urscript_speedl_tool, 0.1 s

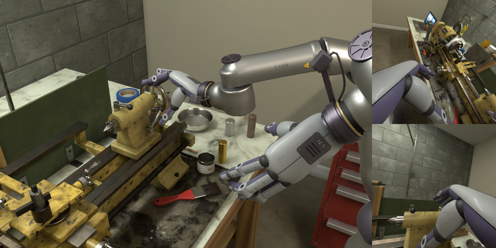R -87 465 851, -71 68 19, -34 -56 75, 106, tips 17 -12 135, 28 115 137, 6 116 138, -18 116 134. L 110 374 491, -39 60 70, 62 -39 68, 106, tips 17 12 136, 28 -115 137, 6 -116 138, -18 -116 134. Camera 1623, -1 53 84, 100 1 0

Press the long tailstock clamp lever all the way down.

speedl(in_tool([-0.038, -0.015, -0.021, 0.14, 0.23, 0.63]), a=5) # right
rq_move(0) # right
set_thumb([0.000, 0.000, 0.000]) # right
set_index([0.000, 0.000, 0.000]) # right
set_middle([0.000, 0.000, 0.000]) # right
set_ring([0.000, 0.000, 0.000]) # right
speedl(in_tool([0.000, 0.000, 0.000, 0.00, 0.00, 0.00]), a=5) # left
rq_move(0) # left
set_thumb([0.000, 0.000, 0.000]) # left
set_index([0.000, 0.000, 0.000]) # left
set_middle([0.000, 0.000, 0.000]) # left
set_ring([0.000, 0.000, 0.000]) # left
